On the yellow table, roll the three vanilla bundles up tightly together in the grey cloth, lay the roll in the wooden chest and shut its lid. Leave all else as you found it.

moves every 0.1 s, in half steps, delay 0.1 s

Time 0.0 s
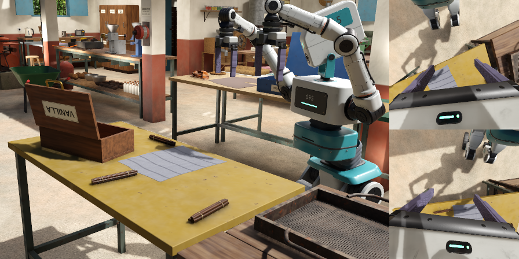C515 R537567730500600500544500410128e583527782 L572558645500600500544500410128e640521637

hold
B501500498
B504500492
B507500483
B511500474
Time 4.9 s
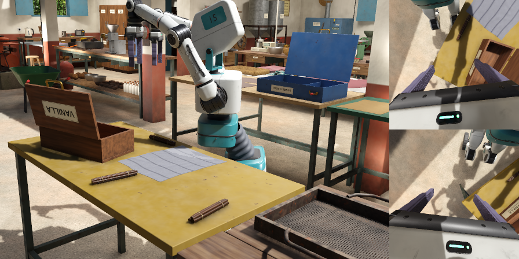C515 R448567828500600500488500401128e515527847 L431558737500600500488500401128e484521694

B500500512
R500500500 B500500523
L497502496 B501500533
B502500542
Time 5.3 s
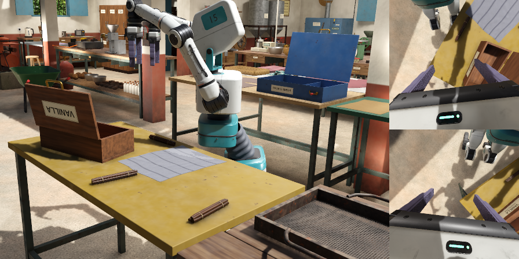C515 R443567822500600500494500400128e509527845 L432558731500600500494500400128e487521690

R499500497 B502500551
B502500558
L501500498 B502500564
B502500570
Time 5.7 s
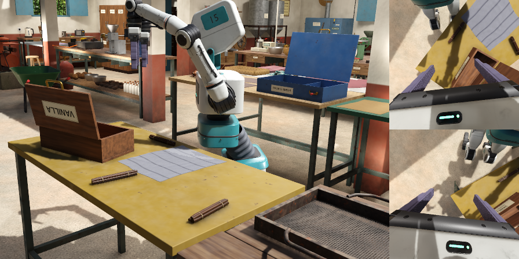C515 R428567801500600500514500401128e491527838 L436558709500600500514500401128e497521681

B502500574
B503500577
B503500579
R498500499 B502500579
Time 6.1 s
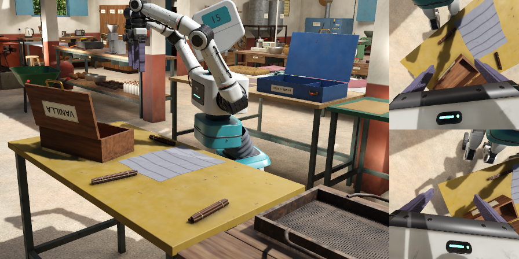C515 R418567776500600500534500406128e469527823 L444558688500600500534500406128e511521672

L501498498 B502500578
B502500576
L500500500 B502500572
B502500567
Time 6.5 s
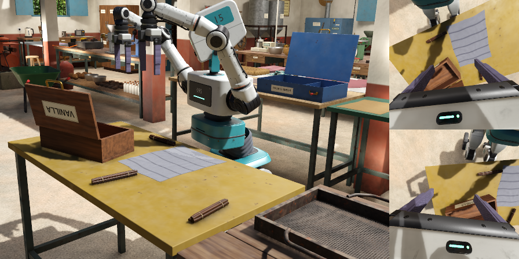C515 R412567747500600500555500416128e451527804 L459558667500600500555500416128e528521667

B502500562
B502500555
B502500547
R501500503 L499500502 B501500538
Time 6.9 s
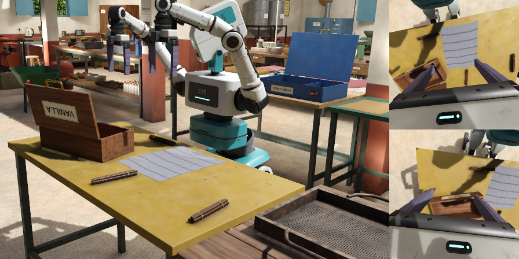C515 R413567722500600500570500428128e441527788 L474558653500600500570500428128e540521666

B501500529
L499500502 B501500519
B500500509
R499500502 L497500501
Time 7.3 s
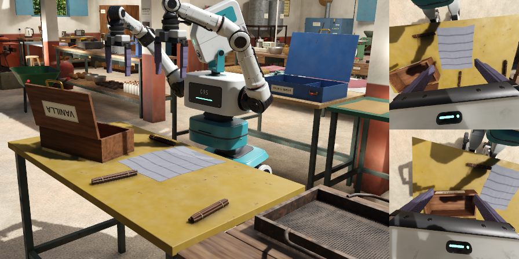C515 R414567716500600500573500432128e439527782 L478558649500600500573500432128e544521666

hold
R499500502
hold
hold
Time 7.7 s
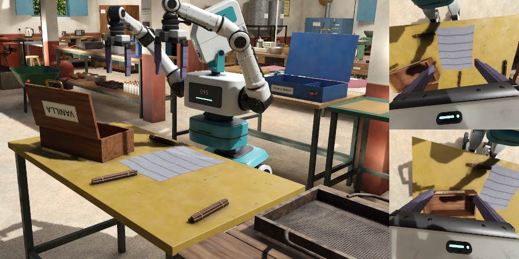C515 R414567717500600500573500432128e439527782 L478558650500600500573500432128e544521666

R509526522500488500460e484518535 L495508493501488498460
R515554546500478500460e474534568 L488518485504476497460e482516479
R515570562500470500460 L481524484505468496460e478526468
R521576567500466500500 L483526480506464497500e477528466
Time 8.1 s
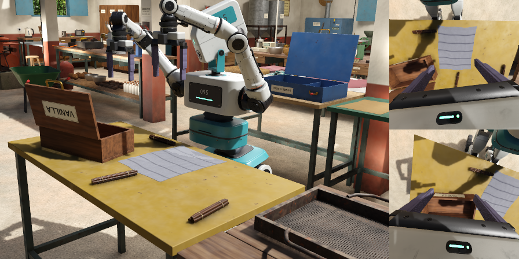C515 R417577726499600500582500443107e434534794 L475561647502600502583500444122e540525663

R522578570501466498460 L482526477505464498460e477528470
R521580572501466498466 L482526477505464498460
R522580570501466498500 L482528479505464498467
R524580571501466498500 L482528479505464498500
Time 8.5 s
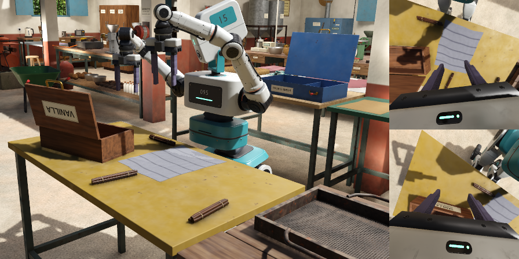C515 R422594741500600499594500466087e430550812 L471567643502600508595500469054e536530658

R523580573503466499500 L482528479505464498500e482526479
R520576566503466499500 L482526479505466498500e484524478
R514550543503478499500 L489516486504478500500e490514488
R507522522502490501500 L495508493502490501500e497504496
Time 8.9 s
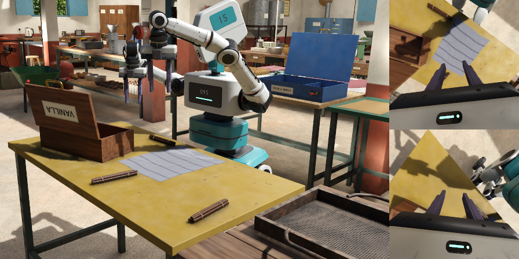C515 R426609754500600499599500488054e427573823 L468572639501599512600500492054e532535654

R503510511502496501500 L497504496500494500500
R502508510501496498500 L496502498500496500500
R502510510501496498500 L496502498500496500500
R503510511500496500500e503514506 L499502497502496501500
